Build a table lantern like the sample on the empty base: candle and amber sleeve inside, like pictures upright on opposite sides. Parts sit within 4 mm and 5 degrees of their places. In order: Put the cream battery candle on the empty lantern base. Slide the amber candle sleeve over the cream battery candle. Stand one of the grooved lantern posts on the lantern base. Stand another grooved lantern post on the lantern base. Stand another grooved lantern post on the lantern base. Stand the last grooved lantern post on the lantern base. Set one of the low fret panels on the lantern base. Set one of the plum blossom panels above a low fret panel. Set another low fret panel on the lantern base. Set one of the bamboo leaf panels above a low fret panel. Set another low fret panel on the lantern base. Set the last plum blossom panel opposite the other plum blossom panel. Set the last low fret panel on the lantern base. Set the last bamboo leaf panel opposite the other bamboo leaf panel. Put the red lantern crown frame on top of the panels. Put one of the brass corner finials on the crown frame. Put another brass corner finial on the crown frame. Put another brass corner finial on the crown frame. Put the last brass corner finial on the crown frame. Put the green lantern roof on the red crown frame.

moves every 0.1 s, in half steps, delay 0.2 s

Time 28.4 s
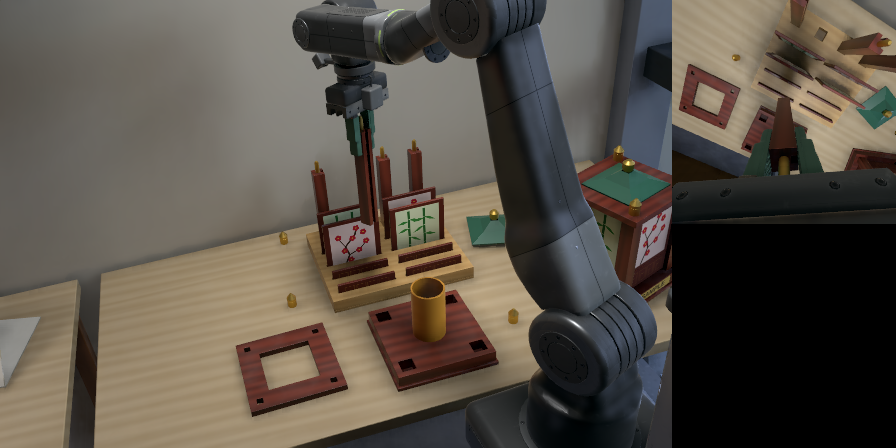C534 R497651518499600490577507564023e541562444

R515556414496544502500
R513556437497526500500
R507546465497514500500
R504532485
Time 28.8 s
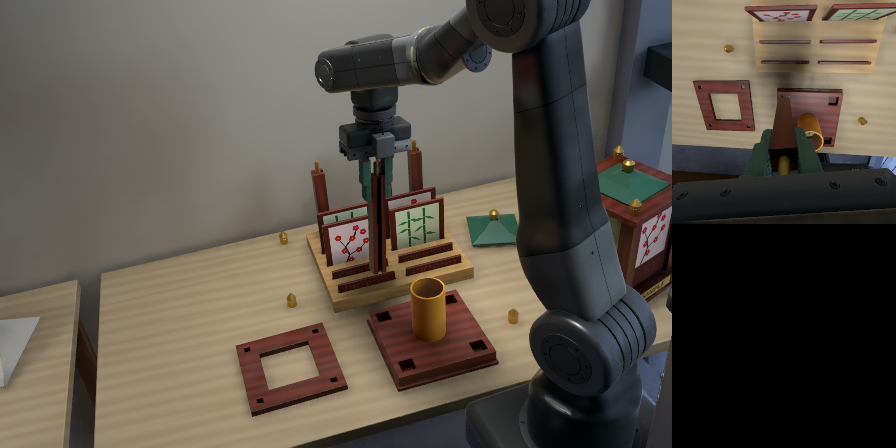C534 R501662498493599488595510529023e546558435

R504516495
hold
hold
hold
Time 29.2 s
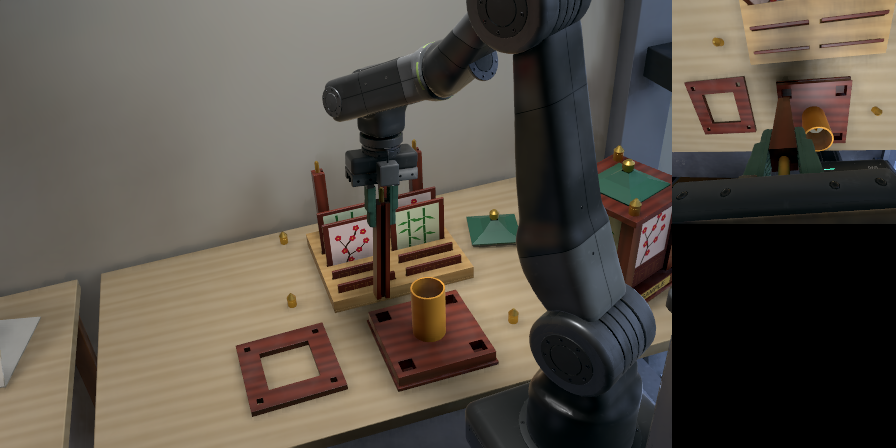C534 R502669495493599487596510525023e545559436

hold
R500520500
R497542500
R497550500
R500546500
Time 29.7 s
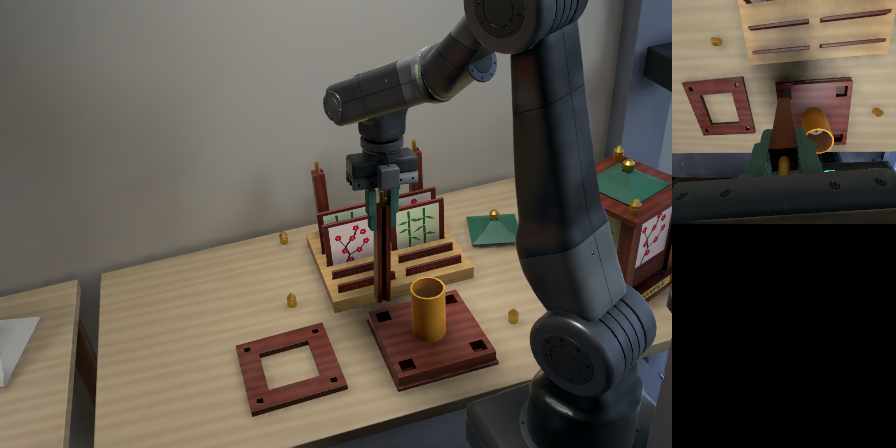C534 R502673495493599487596510525023e543560438

R503534500
R503522500
R503510500
R503502502
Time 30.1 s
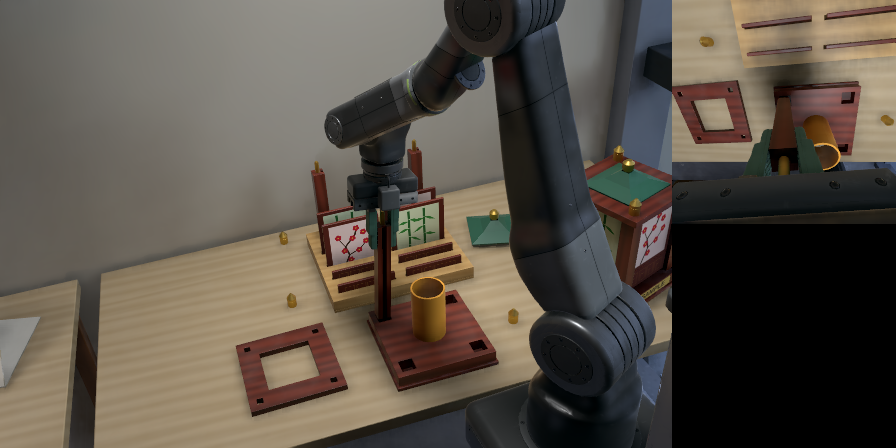C534 R501681495493599487596510525023e540561442

R505500504
R504502501503500500500
R499506492508500496500
R494508485513500492500
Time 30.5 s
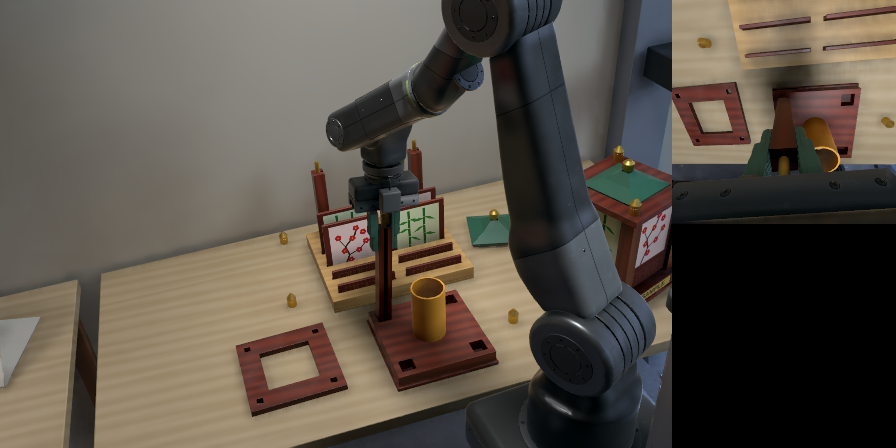C534 R502682496493599487596510525023e540562442

R490512483514500491500
R490514483513500492500
R494514485509500494500
R497512490505500496500
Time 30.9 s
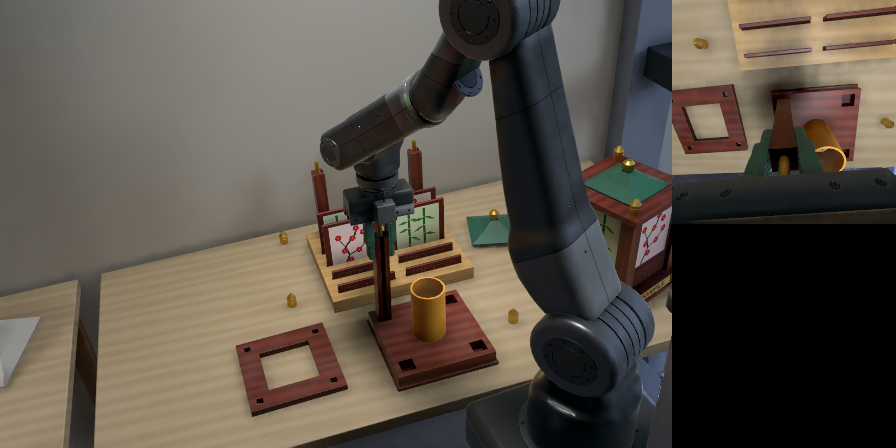C534 R500685492498600497597503526023e538561439

R499508494
R501504496
R501502498500500500500
hold
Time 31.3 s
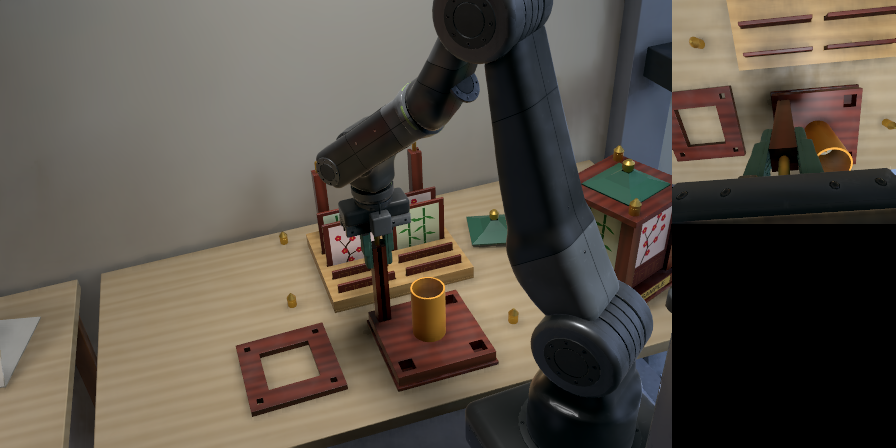C534 R499687491500600500597500526023e536561438

hold
R501500498500500500514
hold
hold
hold
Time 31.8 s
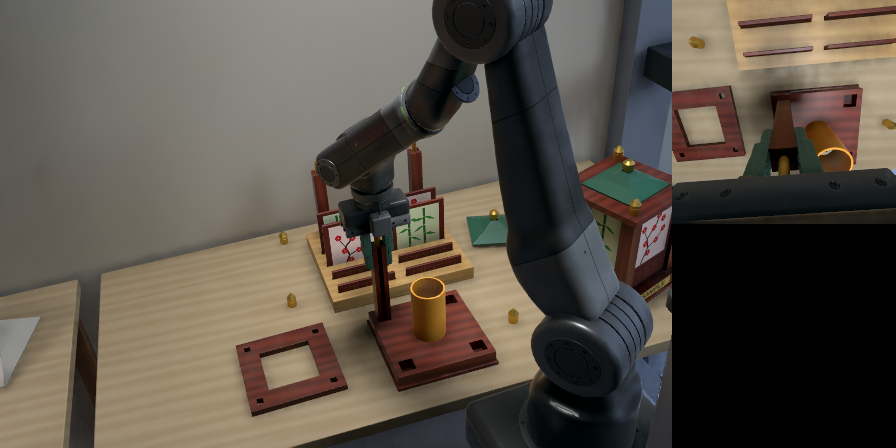C534 R499687491500600500597500526023e536561438

hold
hold
R503492500
R503476500
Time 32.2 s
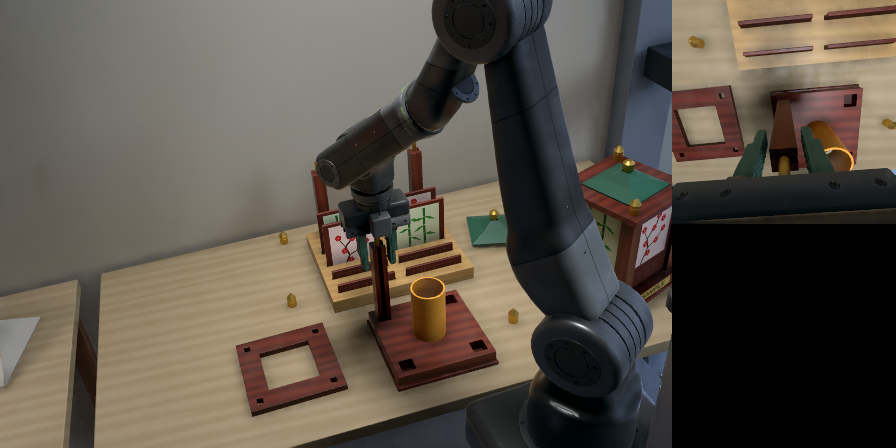C534 R499687491500600500597500526037e536561438

R501456498
R501438498
R496428512
R487426538
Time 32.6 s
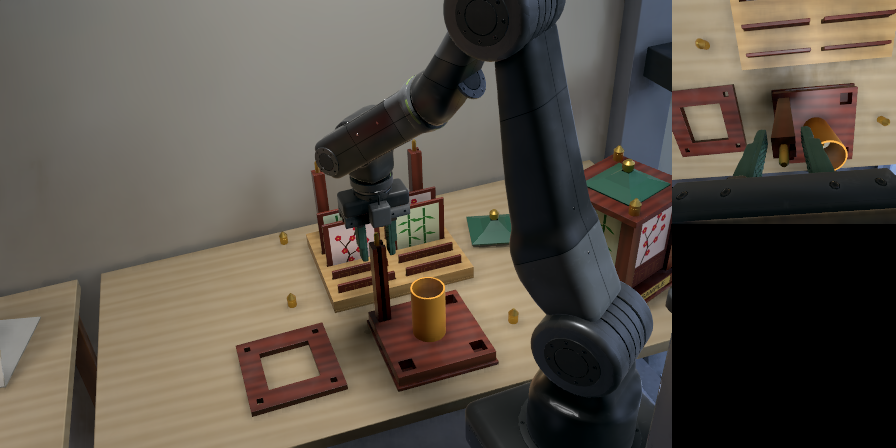C534 R499678491500600500597500526037e541559434

R473436569500500500506
R462452597
R457466613
R455476619
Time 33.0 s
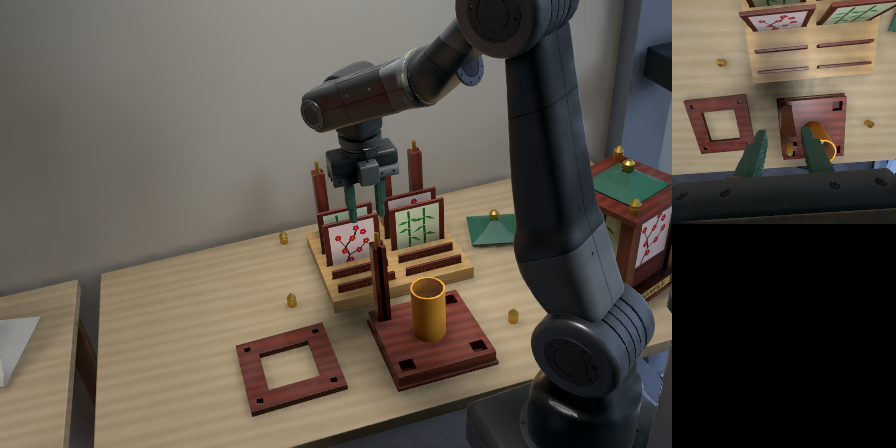C534 R493665504500600500597500526037e540560438

R455484619
R454488618
R454494618
R455500619
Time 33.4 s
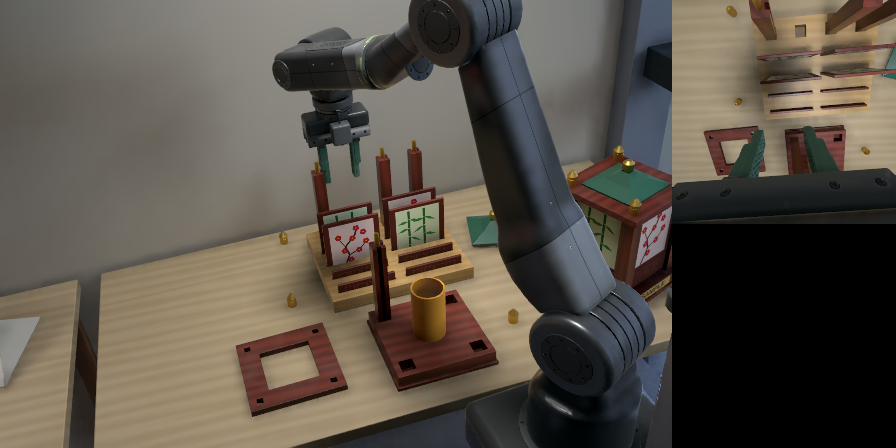C534 R483661530500600500597500526043e528570456

R458510609
R466522592
R475530564
R487532533
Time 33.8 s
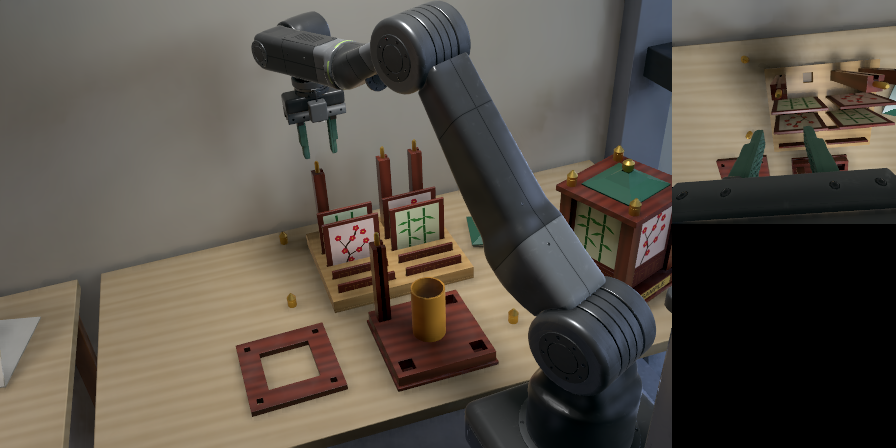C534 R473663554500600500597500526043e517587474

R497522510
R502508501
hold
hold
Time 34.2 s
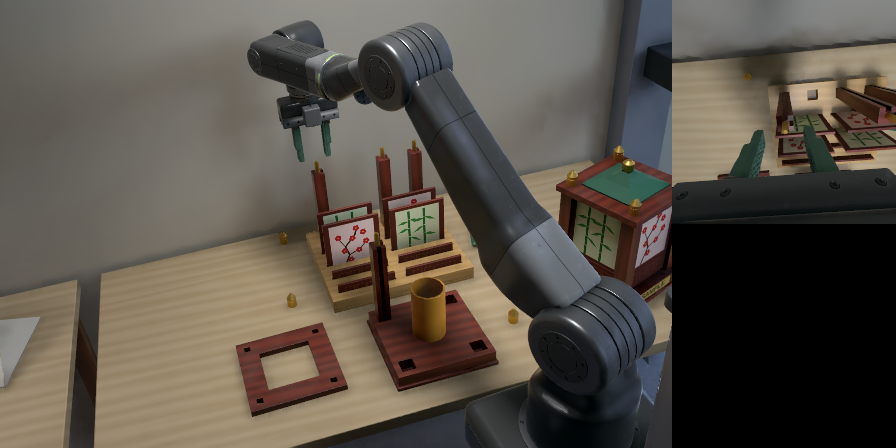C534 R471668558500600500597500526043e515592478

hold
hold
R503496500
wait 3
R504524498
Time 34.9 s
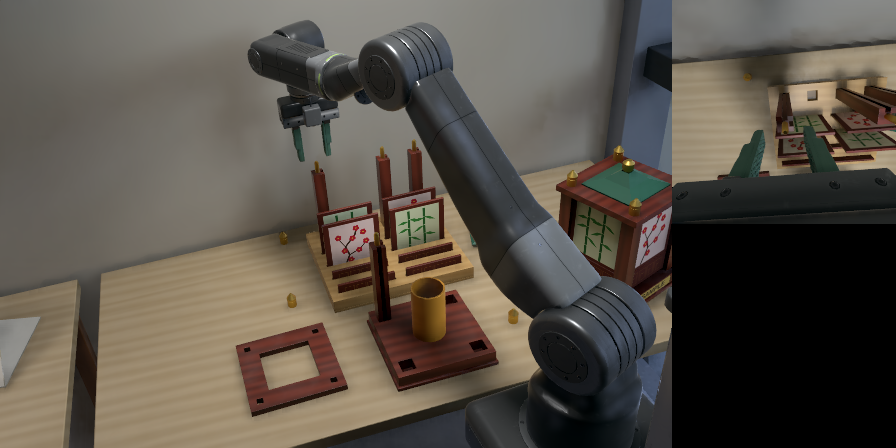C534 R471668559500600500597500526043e515592478

R504550498
R504566498
R504568498
R501558498
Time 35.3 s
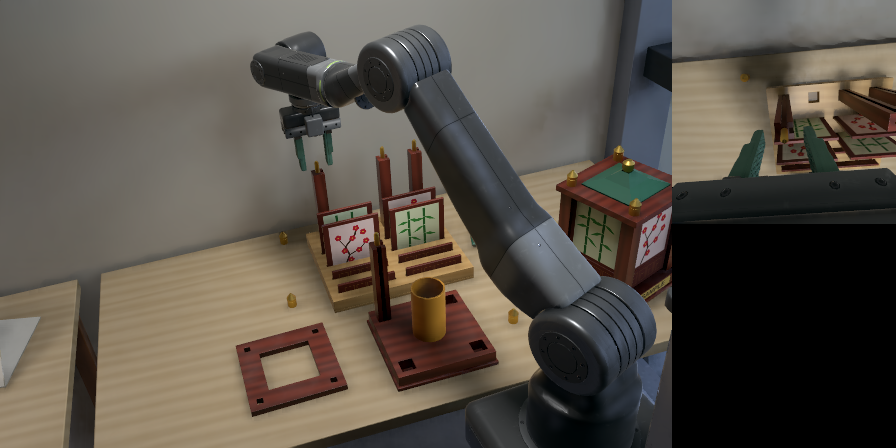C534 R472677559500600500597500526043e514594479

R501542498
R502522497
R503506500
hold
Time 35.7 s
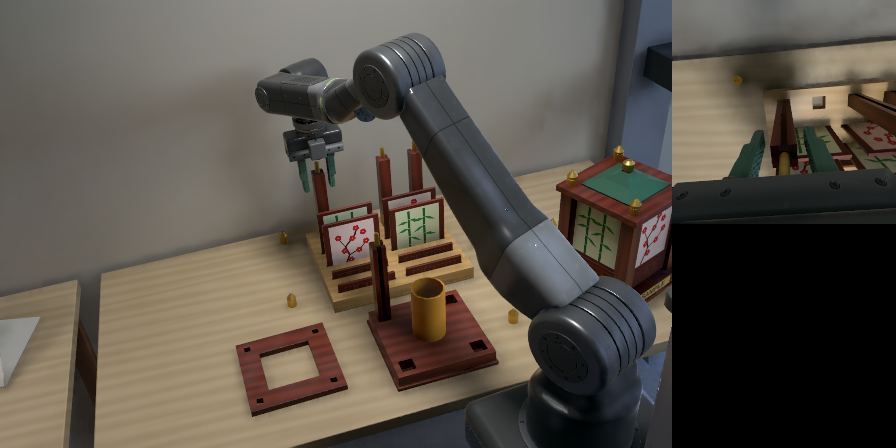C534 R472687558500600500597500526043e512597481

R501498498500502500460
R501498498500502500460
R501498498500500500460
hold
